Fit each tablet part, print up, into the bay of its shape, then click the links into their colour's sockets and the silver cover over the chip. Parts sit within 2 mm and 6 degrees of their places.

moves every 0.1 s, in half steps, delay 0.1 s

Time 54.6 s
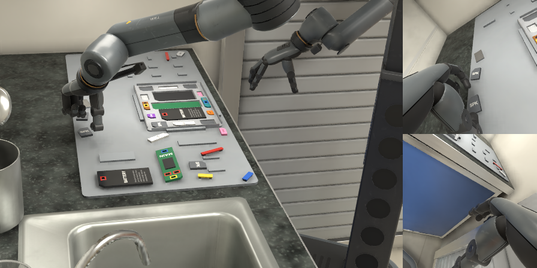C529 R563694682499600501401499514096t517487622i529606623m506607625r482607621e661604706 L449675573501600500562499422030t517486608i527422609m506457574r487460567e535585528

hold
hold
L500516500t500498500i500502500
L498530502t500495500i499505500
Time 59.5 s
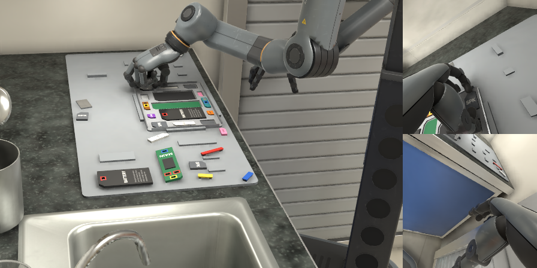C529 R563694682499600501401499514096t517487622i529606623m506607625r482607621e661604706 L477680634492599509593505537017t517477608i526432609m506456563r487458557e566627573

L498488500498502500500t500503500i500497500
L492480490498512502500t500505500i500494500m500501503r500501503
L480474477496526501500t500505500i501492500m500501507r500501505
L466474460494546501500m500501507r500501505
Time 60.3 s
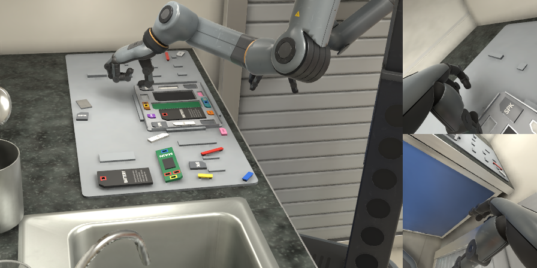C529 R563694682499600501401499514096t517487622i529606623m506607625r482607621e661604706 L465672618495600504596506473028t517484608i527422610m506456574r487460566e554616547

L444496437494580499500m500500501
L451498442497570497500i500501499
L458498450497556497500
L461498453496548499500e431416487
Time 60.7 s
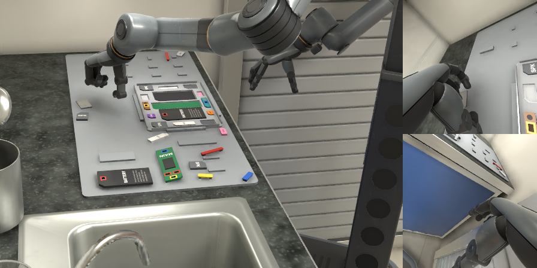C529 R563694682499600501401499514096t517487622i529606623m506607625r482607621e661604706 L454672606498600502569503428028t517484608i527423609m506456575r487460566e535593533

L463500453496546499500e446446505
L465506453497548497500e456476521
L466512458497548495500
L470514469499542496500
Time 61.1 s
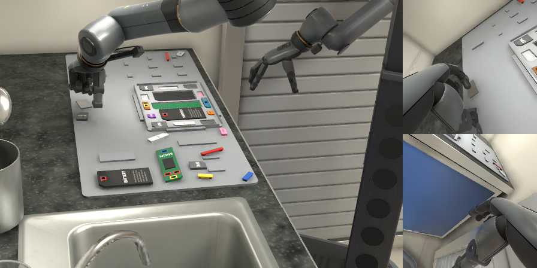C529 R563694682499600501401499514096t517487622i529606623m506607625r482607621e661604706 L446674596499600500540500408028t517484608i527423609m506456575r487460566e525586537

L478516477498532498500
L489512485498520500500
hold
hold
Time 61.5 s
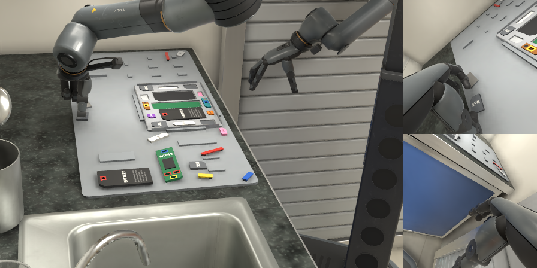C529 R563695682499600501401499514096t517487622i529606623m506607625r482607621e661604706 L443676593500600500524499403028t517484608i527423609m506456575r487460566e521589543

hold
L500514500t500498499i500501500
L500528500t500494499i499505500
L500526502
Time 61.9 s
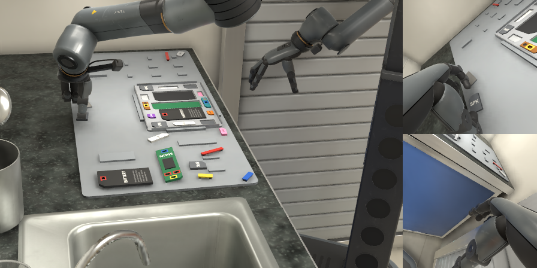C529 R563694682499600501401499514096t517487622i529606623m506607625r482607621e661604706 L443679592500600499525499403025t517482608i527425609m506456575r487460566e521590544

L500514502t500496500i499505500
L500504500t500498500i499505500
Li499505500
L500500500t500498500i500505500
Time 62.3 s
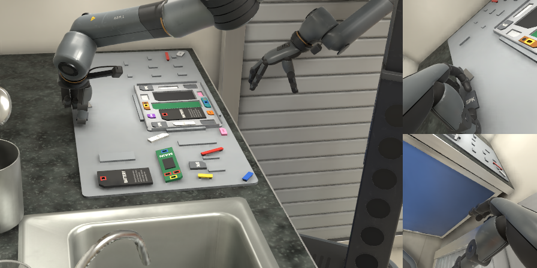C529 R563694682499600501401499514096t517487622i529606623m506607625r482607621e661604706 L443681593500600499525499403018t517478607i526432609m506456575r487460566e521591545

Lt500497500i500505500
Lt500498500i500502500
Lt500499499
L500496500t501496498i500504498m500500497r500500497
L502490500
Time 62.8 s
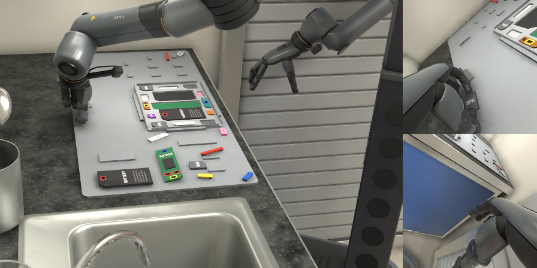C529 R563695682499600501401499514096t517487622i529606623m506607625r482607621e661604706 L443681593500600499525499403016t517477608i526433609m506456575r487460566e521591545

L512482509500490498500t501495499i500506498m500500497r500500497
L526476520502478498500t500496499m500500497r500500497
L544476532502466500500m500500497r500500497
L559478541502456498500m500500497r500500497e543480446
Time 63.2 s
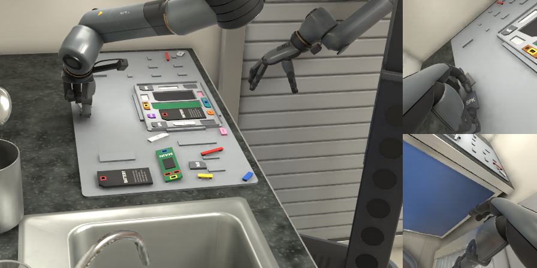C529 R563695682499600501401499514096t517487622i529606623m506607625r482607621e661604706 L446677595501600500532499405016t517477608i526433609m506456571r487460563e523589540

L565482549505452497500e552504458
L564490553505452497500m500500497r500499497e561534474
L562496552504452499500
L570500556504446499500
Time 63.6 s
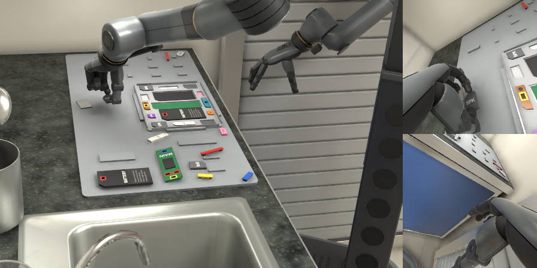C529 R563695682499600501401499514096t517487622i529606623m506607625r482607621e661604706 L461673606503600502566500425015t517477608i526433610m506456567r487459559e538593531

L579502560503436497500t501496498m500500497r500499498
L586502564503428495500
L588502564501426494500
L588502564499426494500
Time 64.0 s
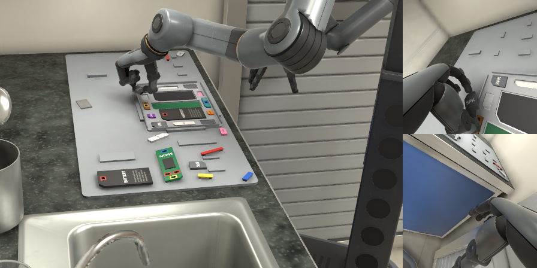C529 R563694682499600501401499514096t517487622i529606623m506607625r482607621e661604706 L479673620504600507593499464015t517476608i526433610m506456564r487458557e560615543

L588504566500426492500
L584508563500432492500e566548602
L579514558500438492500e553532595
L564520547499450494500e540520578
